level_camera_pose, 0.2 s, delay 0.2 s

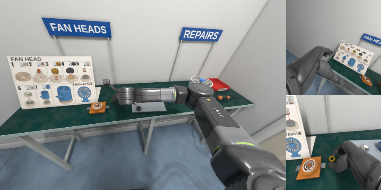R -156 415 438, -59 80 12, 21 0 98, 10, tips 15 30 124, 15 66 125, 7 45 62, -10 43 56, -22 42 51. L -525 197 12, 34 50 79, 84 22 -50, 96, tips 15 12 123, 21 -106 124, 4 -106 125, -13 -107 122, -28 -104 102. Base. Head -25 32. Camera 481, 4 64 77, 100 -7 0
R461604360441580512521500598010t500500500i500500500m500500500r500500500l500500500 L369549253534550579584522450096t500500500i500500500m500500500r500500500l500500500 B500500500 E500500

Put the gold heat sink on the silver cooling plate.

R439604356440580506510500599000t501513496i502487496
